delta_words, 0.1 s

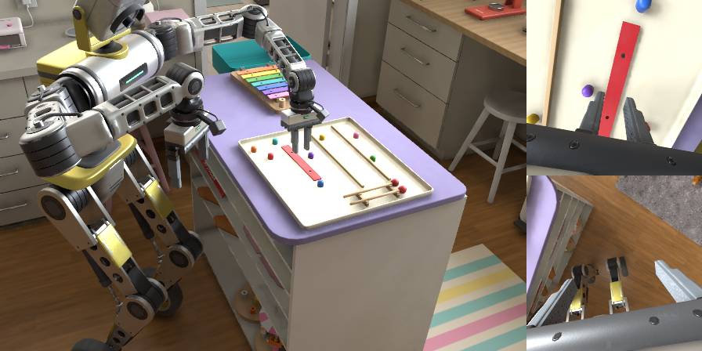R -145 701 1021, 0 100 0, -40 0 -92, 110. L 130 884 1404, 4 100 -8, -89 0 -46, 28. Base. Camera 1719, 1 58 82, 100 -2 0

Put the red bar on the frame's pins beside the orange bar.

R away 1 L right 1 down 10 near 2 cw 1 B500500500
